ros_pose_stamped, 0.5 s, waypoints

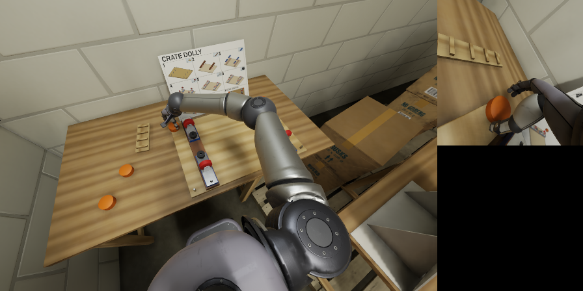R 637 -4 53, -1 0 -100, 91 42 -1, 65, tips 12 1 104, 20 78 105, 5 78 105, -8 34 56. Base. Head -23 57. Camera 116 -28 592, 50 -21 -84, -39 -92 0
pose: {position: {x: 0.6373, y: -0.0037, z: 0.0532}, orientation: {x: -0.536, y: -0.844, z: 0.003, w: 0.003}}
gripper: {position: 0.0646}
thumb: {thumb_x: 0.0124, thumb_y: 0.0008, thumb_z: 0.1041}
index: {index_x: 0.0196, index_y: 0.0778, index_z: 0.1054}
middle: {middle_x: 0.0051, middle_y: 0.0782, middle_z: 0.1053}
ring: {ring_x: -0.0083, ring_y: 0.0338, ring_z: 0.0555}
base: {forward: 0.0000, left: 0.0000, turn_left: 0.000}
head: {pan: -0.398, tilt: 0.999}

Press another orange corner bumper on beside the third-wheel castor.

pose: {position: {x: 0.5410, y: 0.1536, z: 0.0601}, orientation: {x: -0.359, y: -0.933, z: 0.005, w: 0.003}}
gripper: {position: 0.0643}
thumb: {thumb_x: 0.0124, thumb_y: 0.0011, thumb_z: 0.1041}
index: {index_x: 0.0196, index_y: 0.0777, index_z: 0.1055}
middle: {middle_x: 0.0051, middle_y: 0.0780, middle_z: 0.1053}
ring: {ring_x: -0.0083, ring_y: 0.0340, ring_z: 0.0548}
base: {forward: 0.0002, left: 0.0000, turn_left: 0.000}
